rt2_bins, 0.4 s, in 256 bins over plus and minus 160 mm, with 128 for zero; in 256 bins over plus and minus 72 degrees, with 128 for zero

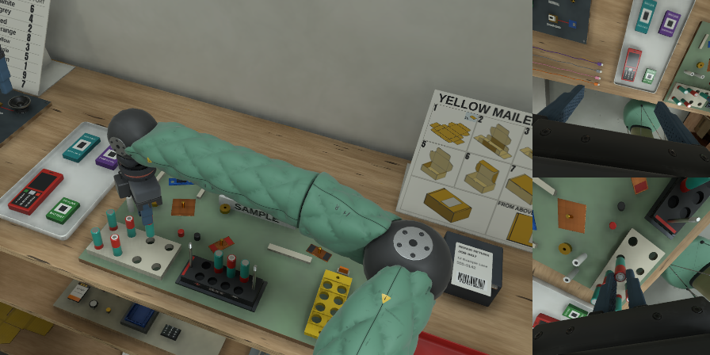R 710 119 914, 0 0 -100, -69 -73 0, 16. L 748 477 1112, 0 0 -100, 0 -100 0, 110. Camera 122 -286 1689, 70 19 -69, 33 -94 7

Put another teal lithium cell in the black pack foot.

0 123 93 181 128 128 128 255 128 128 128 128 128 128 0
